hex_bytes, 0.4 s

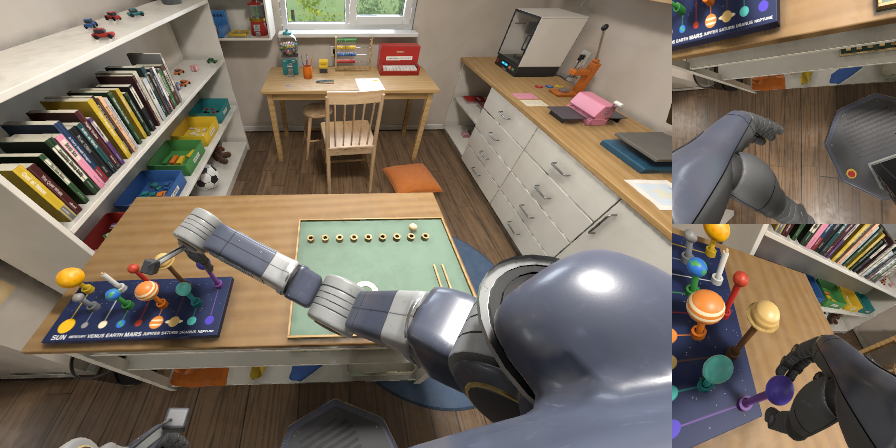R -356 574 375, 0 100 0, -75 0 66, 38, tips 15 20 124, 23 73 125, 6 74 126, -10 40 66, -21 39 60. L -260 592 -36, 32 85 -43, 50 -53 -68, 96, tips 15 12 123, 21 -106 124, 4 -106 125, -13 -107 122, -28 -104 102. Base. Head -26 48. Camera 728, 0 74 67, 100 0 0

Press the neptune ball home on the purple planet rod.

800800800800800800B447FD8308008007C48008017C2802800800800800800800800800800800800800000800800800800800800800800800800800800800800800800800800800800
